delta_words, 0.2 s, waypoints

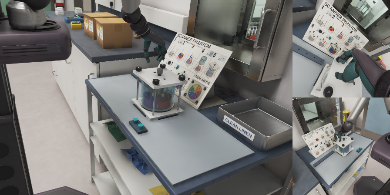R 53 328 1050, 5 100 3, 90 -6 44, 36, tips 16 21 125, 24 72 125, 7 73 125, -10 40 66, -21 40 59. Base. Camera 1317, 3 44 90, 100 -6 0

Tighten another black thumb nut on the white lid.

R left 65 up 5 near 35 ccw 28 close 1t501500500i500501500m500500500r500500499l500500499 B501499500
